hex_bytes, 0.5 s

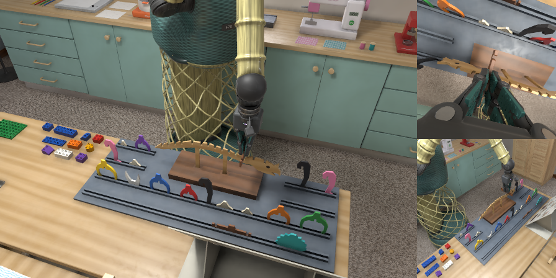R 115 755 827, 0 100 2, -95 0 32, 6. Base. Camera 935, 0 66 75, 100 1 0

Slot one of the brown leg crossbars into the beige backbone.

7FD80F85E80A800813FFF800800800
